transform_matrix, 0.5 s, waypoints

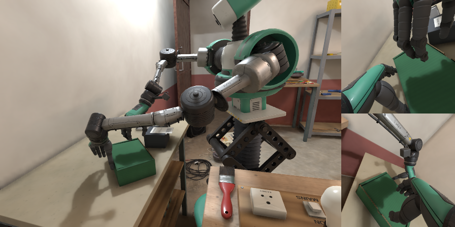R 509 77 133, 10 8 -99, 77 62 13, 57, tips 15 11 124, 21 83 125, 5 83 126, -13 84 122, -27 86 109. L 626 128 59, -7 -3 -100, -37 93 0, 96, tips 15 12 123, 21 -106 124, 4 -106 125, -12 -107 122, -28 -104 102. Base. Camera 425 812 456, -9 -95 -31, -99 11 -6
right matrix: -0.628 0.772 0.099 0.509 0.778 0.623 0.080 0.077 0.000 0.127 -0.992 0.133; gripper: 0.057; thumb: 0.015 0.011 0.124; index: 0.021 0.083 0.125; middle: 0.005 0.083 0.126; ring: -0.013 0.084 0.122; little: -0.027 0.086 0.109
left matrix: -0.926 -0.371 -0.072 0.626 -0.370 0.929 -0.029 0.128 0.077 0.000 -0.997 0.059; gripper: 0.096; thumb: 0.015 0.012 0.123; index: 0.021 -0.106 0.124; middle: 0.004 -0.106 0.125; ring: -0.012 -0.107 0.122; little: -0.028 -0.104 0.102
base: 0.000 0.000 0.000

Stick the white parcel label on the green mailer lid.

right matrix: -0.641 0.759 0.114 0.509 0.768 0.634 0.092 0.077 -0.002 0.147 -0.989 0.136
left matrix: -0.926 -0.371 -0.072 0.626 -0.370 0.929 -0.029 0.129 0.078 0.000 -0.997 0.059; middle: 0.004 -0.107 0.125; little: -0.028 -0.105 0.102
